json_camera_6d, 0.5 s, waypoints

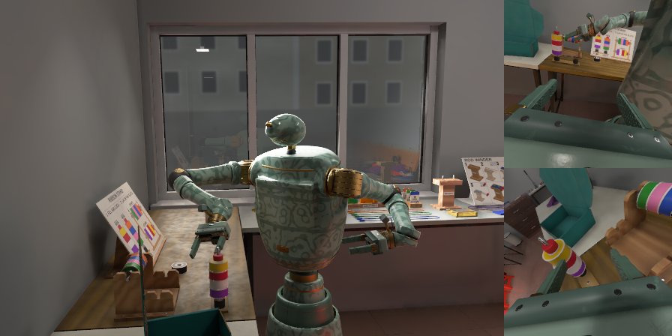R -154 278 1259, -21 59 -78, -92 15 37, 81. L 346 277 1375, -99 16 4, 2 -11 99, 110. Base. Camera 1419, -2 -99 -14
{"right": {"position": [-0.154, 0.278, 1.259], "rotation": [-0.335, -0.791, -0.511, -0.918, 0.153, 0.365], "gripper": 0.081}, "left": {"position": [0.346, 0.277, 1.375], "rotation": [-0.168, -0.981, -0.100, 0.024, -0.105, 0.994], "gripper": 0.110}, "base": [0.000, 0.000, 0.000]}

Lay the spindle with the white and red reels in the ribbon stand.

{"right": {"position": [-0.094, 0.305, 1.232], "rotation": [-0.101, -0.784, -0.613, -0.984, -0.012, 0.177], "gripper": 0.081}, "left": {"position": [0.346, 0.277, 1.375], "rotation": [-0.169, -0.981, -0.100, 0.024, -0.105, 0.994], "gripper": 0.110}, "base": [0.000, 0.000, 0.000]}
